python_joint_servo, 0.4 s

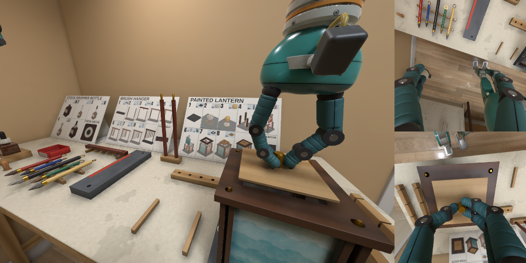R joints 107 58 -85 121 98 -76 12, 380 -99 203, 4 3 -100, 30 95 4, 4, tips 0 -11 145, 12 9 146, -12 9 147. L joints 97 93 -61 94 -72 110 -62, 415 419 377, -1 0 -100, 1 -100 0, 126, tips 0 75 145, 12 -74 147, -12 -74 147. Torso joints 473. Base. Camera 201 7 291, 95 7 -29, 8 -100 0
right.servo_j([1.861, 1.020, -1.484, 2.114, 1.717, -1.334, 0.201])
right.gripper.move(0.004)
right.move_thumb(0.000, -0.011, 0.145)
right.move_index(0.012, 0.009, 0.146)
right.move_middle(-0.012, 0.009, 0.147)
left.servo_j([1.698, 1.628, -1.056, 1.634, -1.259, 1.923, -1.082])
left.gripper.move(0.126)
left.move_thumb(0.000, 0.075, 0.145)
left.move_index(0.012, -0.074, 0.147)
left.move_middle(-0.012, -0.074, 0.147)
torso.move(0.473)
base.move(0.000, 0.000, 0.000)

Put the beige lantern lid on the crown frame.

right.servo_j([1.841, 1.013, -1.495, 2.115, 1.690, -1.321, 0.207])
right.gripper.move(0.000)
right.move_thumb(0.000, -0.002, 0.141)
right.move_index(0.012, 0.002, 0.143)
right.move_middle(-0.012, 0.001, 0.144)
